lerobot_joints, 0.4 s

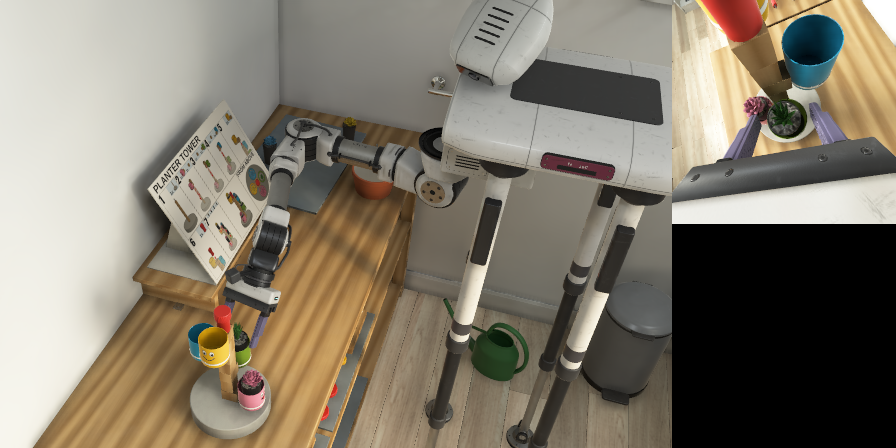R joints 12 91 -91 115 -109 52 30, 579 460 957, 11 64 -76, 99 -17 1, 68. Torso joints 653. Base. Camera 129 1384 2164, 19 -73 -66, -96 -29 4
{"j1.pos": 12.0, "j2.pos": 91.0, "j3.pos": -91.4, "j4.pos": 115.0, "j5.pos": -108.6, "j6.pos": 51.9, "j7.pos": 29.6, "grip.pos": 62, "t1.pos": 653.1, "forward.pos": 0.0, "left.pos": 0.0, "turn_left.pos": 0.0}

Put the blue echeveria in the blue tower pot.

{"j1.pos": 22.6, "j2.pos": 92.0, "j3.pos": -89.5, "j4.pos": 123.9, "j5.pos": -105.5, "j6.pos": 52.4, "j7.pos": 27.2, "grip.pos": 62, "t1.pos": 653.1, "forward.pos": 0.0, "left.pos": 0.0, "turn_left.pos": 0.0}
